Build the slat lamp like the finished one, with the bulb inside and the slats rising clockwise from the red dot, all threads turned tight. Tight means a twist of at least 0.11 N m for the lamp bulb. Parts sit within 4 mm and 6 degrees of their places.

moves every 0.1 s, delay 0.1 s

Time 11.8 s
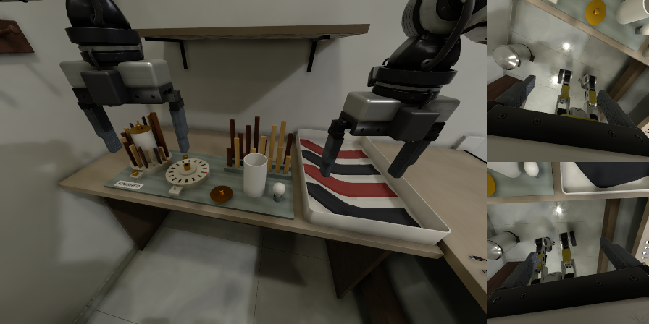C536 R551545305500600500600500499110e612502269 L460536310500600500600500499110e400492273

hold
R500497500 L500497500
R500490500e500491500 L500490500e500491500
R500482500e500482500 L500482500e500482500
R500476500e500477500 L500476500e500477500
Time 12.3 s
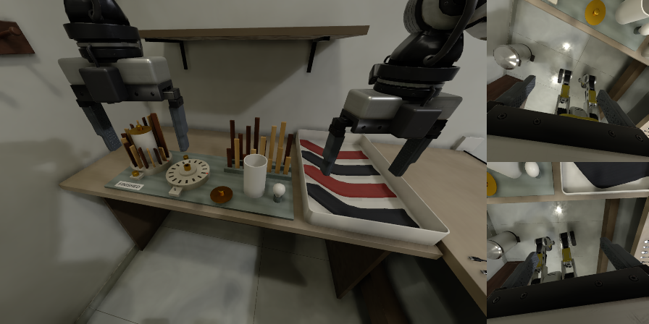C536 R551544305500600500600500499110e612503269 L460535310500600500600500499110e400493273

R500475500e499477500 L500475500e501477500
R500477500e500478500 L500477500e500478500
R500482500e500479500 L500482500e499479500
R500489500e501485500 L500489500e499484500
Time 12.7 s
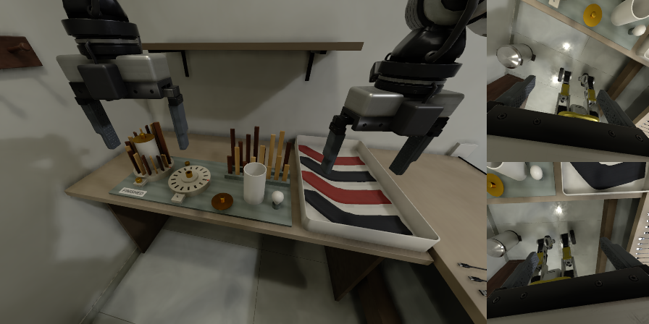C536 R551544305500600500600500499110e612503269 L460535310500600500600500499110e400493273

hold
hold
hold
hold
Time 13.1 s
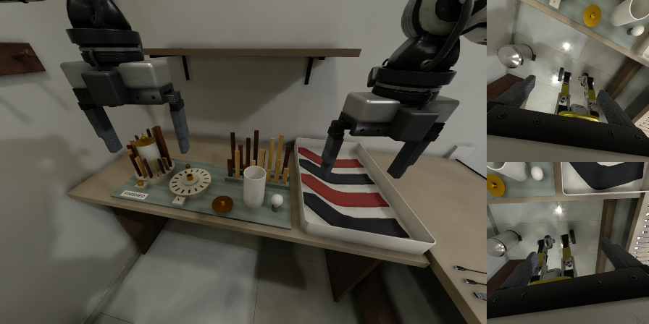C536 R551545305500600500600500499110e612502269 L460536310500600500600500499110e400492273

hold
L500500500
R500500500 L501503501500498501500
L503507502500495502500e502504506
L505512503500492502500e504507511
L507518504500488503500e506509514
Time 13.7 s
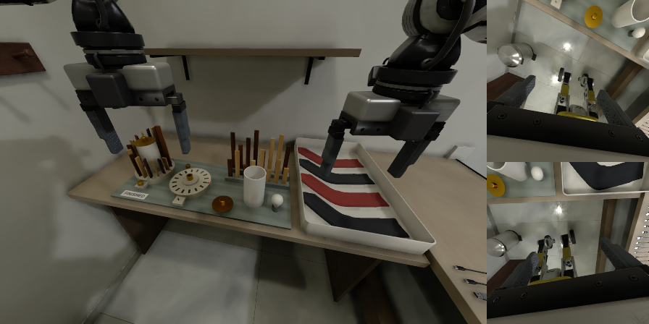C536 R551545305500600500600500499110e612502269 L461537311499600500600501502110e400493274

L509523504500485504500e508511517
L511526504501483504500e509515520
L514529504501481503500e511519522
L516532503502479503500e512523523
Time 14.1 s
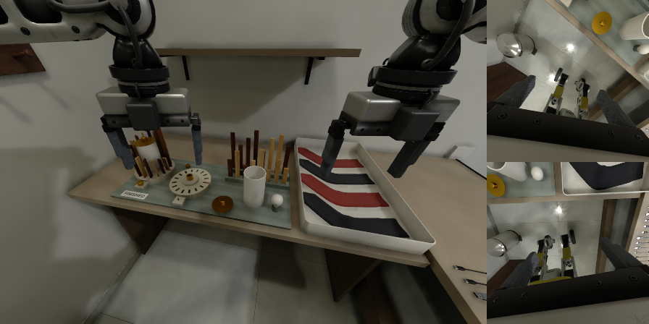C536 R551545305500600500600500499110e612502269 L464547312493600499597506523110e403498281

L518535501502477502500e513526523
L520535499503476501500e513528522
L522534497503476500500e514530521
L523533494503477499500e515532519
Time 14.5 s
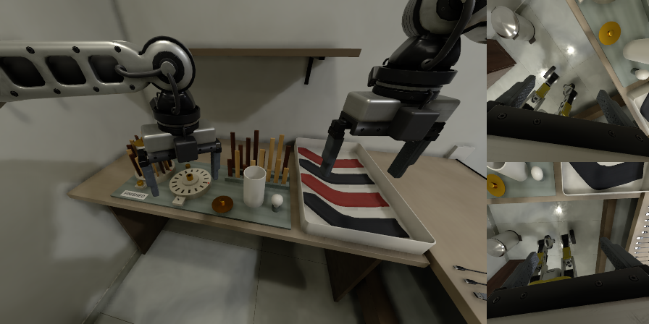C536 R551545305500600500600500499110e612502269 L472561313490600500584508553110e409508291

L523531492503477497500e512533515
L523528491502478496500e513533513
L522525491501479496500e511529510
L520521491501481496500e512528508
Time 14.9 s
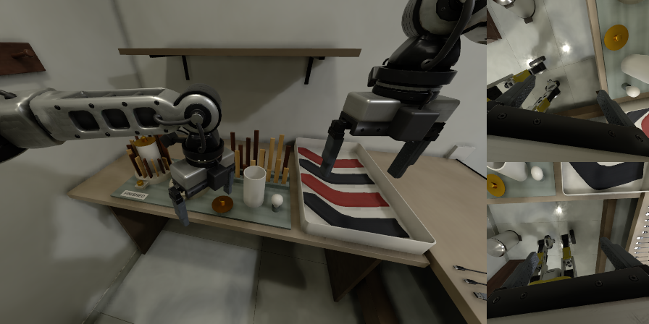C536 R551545305500600500600500499110e612502269 L482574310493600500562504578110e415522298

L517517491501484496500e508524505
L514513492500487497500e506520504
L510509494500490497500e505513503
L506505497500494498500e503507501
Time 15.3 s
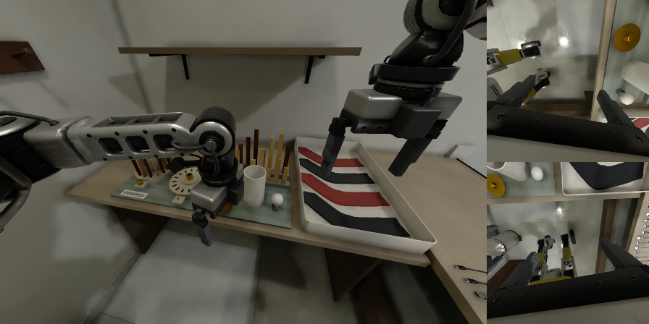C536 R551544305500600500600500499110e612502269 L489581306498600500541501591110e419532300

Le501504500
hold
L500500500
hold
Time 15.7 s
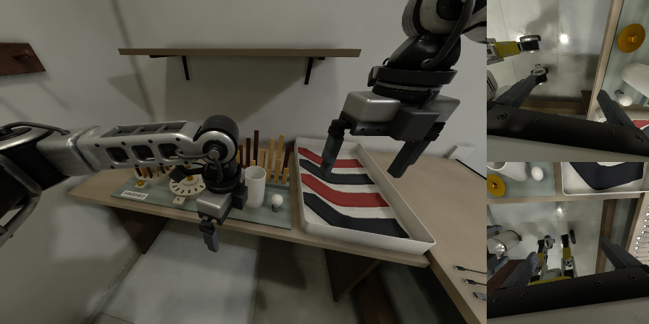C536 R551545305500600500600500499110e612502269 L491583305500600500536500593110e419535301

hold
B501500496
B502500486
B503500474
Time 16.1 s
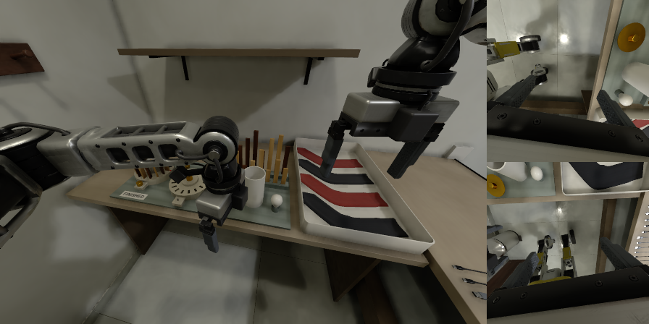C536 R551545305500600500600500499110e612502269 L491584305500600500536500593110e419535300

R501500500 L501500500 B505500462
L501500500 B507500452
R501500500 B508499443
B509499435
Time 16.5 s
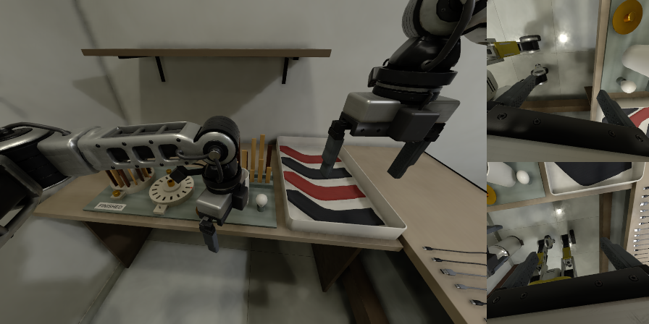C536 R551545305500600500600500499110e611502270 L491584305500600500536500593110e418535298

L501500500 B509499428
B510500424
B510500422
B511499421
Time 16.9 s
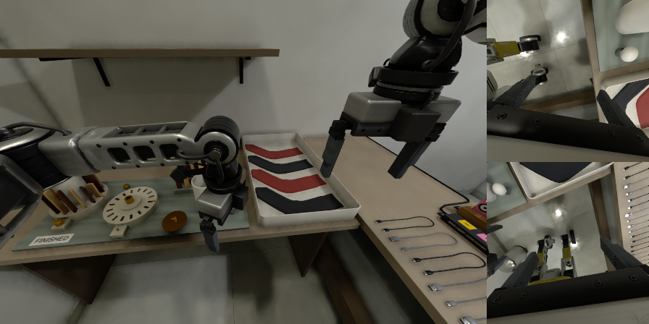C536 R552545305500600500600500499110e611502271 L491584305500600500536500593110e417535298

B511499421
B510499424
B509499429
B508499436
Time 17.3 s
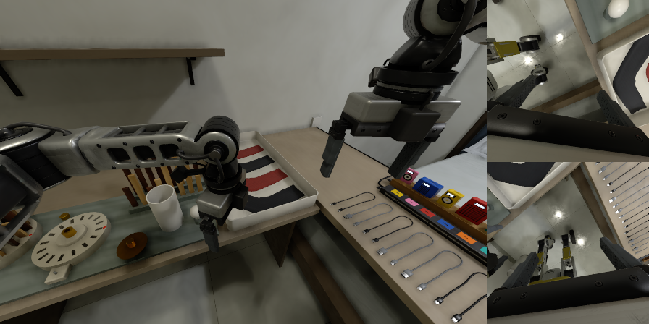C536 R551545305500600500600500499110e611502271 L491584305500600500536500593110e417535298

B508500444
B506500453
B505500463
B503500474
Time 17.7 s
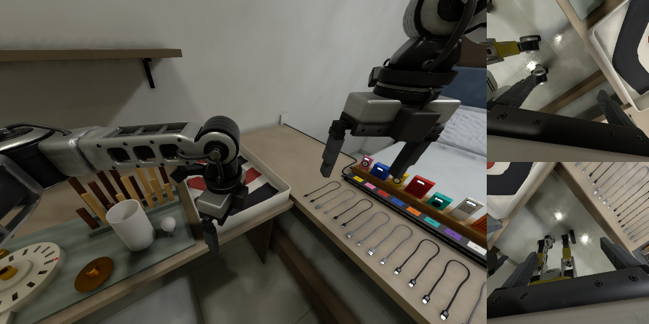C536 R551545305500600500600500499110e612502270 L491584305500600500536500593110e419535299

B502500486
R498500500 L498500500 B502500499
B507500513
B514500528
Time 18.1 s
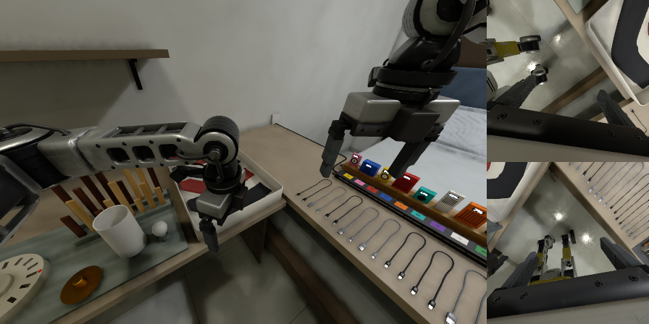C536 R551545305500600500600500499110e612502268 L491584306500600500536500593110e420535301

B522501541
R499501503 B529501553
L499500500 B534502562
B537502570
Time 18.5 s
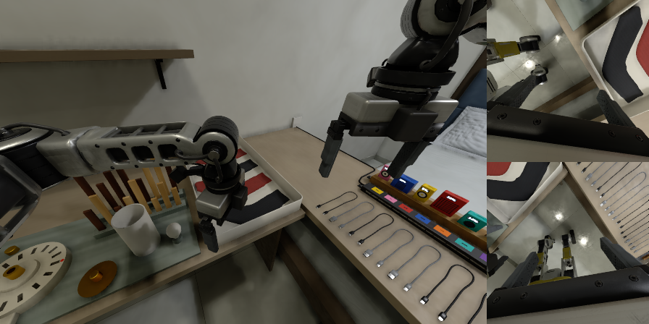C536 R551545306500600500600500499110e613502265 L491584306500600500536500593110e421535301

B539503574
B540503575
B539503574
B536502569
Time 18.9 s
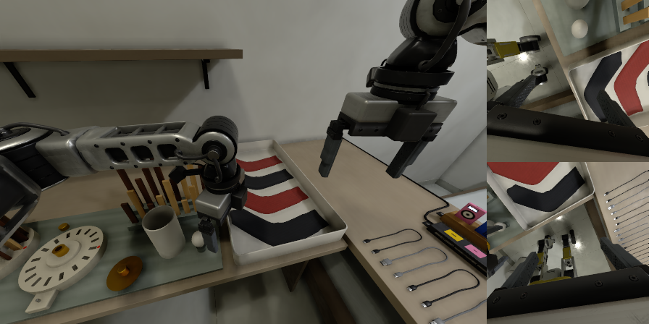C536 R551545306500600500600500499110e613502264 L491584305500600500536500593110e421535301

B533502562
B528502552
L500500500 B521501540
B513500527
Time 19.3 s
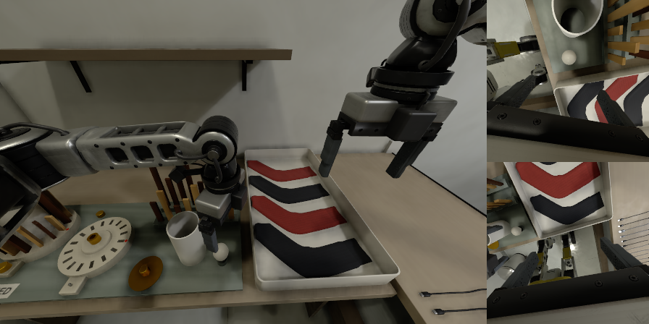C536 R551545306500600500600500499110e613502266 L491584305500600500536500593110e420535300

R501499498 B506500513
R502499498 L502500499
hold
hold
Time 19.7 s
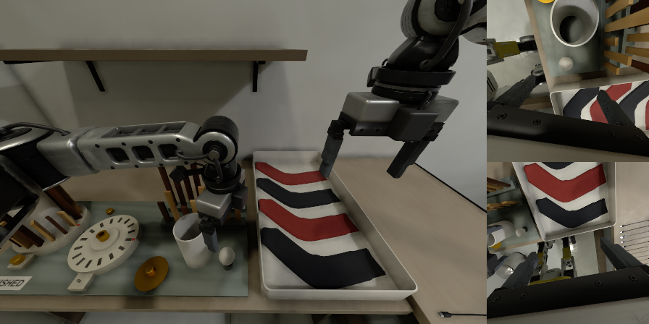C536 R551545306500600500600500499110e612502269 L491584305500600500536500593110e419535301

hold
hold
L499510500
L498522499500499500460
L496534499500495500460
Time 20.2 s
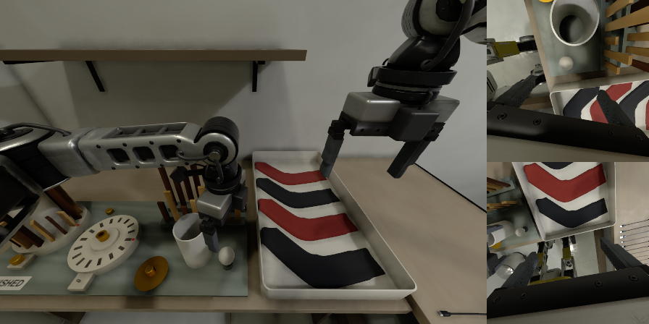C536 R551545306500600500600500499110e612502269 L491585306500600500536500593110e419536301

L495541499500492500463
L496543498500492500500
L497540499500493500500
L498530499500495500500
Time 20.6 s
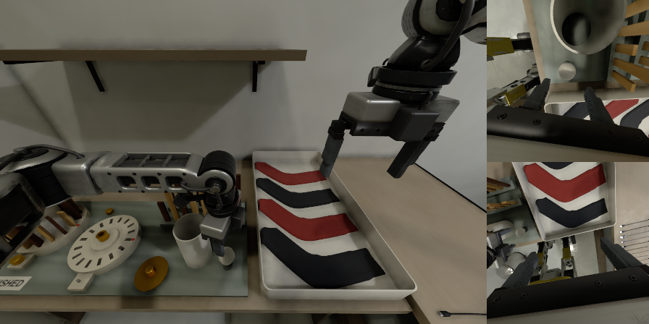C536 R551545306500600500600500499110e612502269 L489601305500600500528500596061e418544299

L498520500
L500509500
L500503500
hold
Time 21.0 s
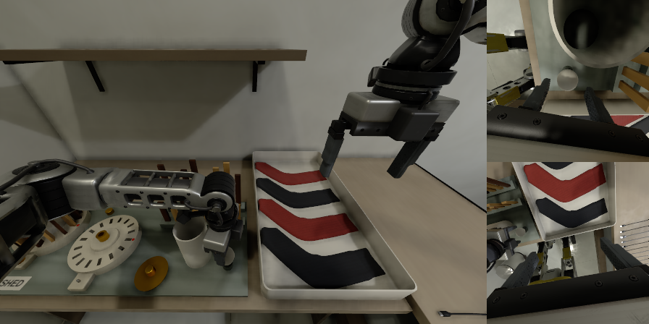C536 R551545306500600500600500499110e612502269 L489611305500600500524500597061e417549298

hold
L500508500
L500516499
L500521499
